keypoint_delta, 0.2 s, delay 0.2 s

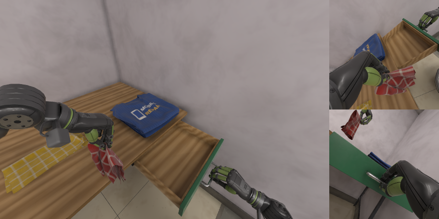R 220 582 278, -65 53 55, -41 -85 33, 3, tips 15 39 124, 21 57 126, 4 58 125, -13 58 122, -28 52 109. L -185 326 259, -1 100 0, -64 0 -77, 0, tips 15 -38 125, 21 -51 126, 3 -48 125, -12 -47 121, -28 -49 109. Base. Head 0 36. Camera 1295, 0 59 81, 100 0 0

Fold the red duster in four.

R503499498497495500501503498t506537478i498474488m501489494r501492497l500500500 L470501538t507457475i497527486m501512493r500500500l500499500 B500500500 E500501
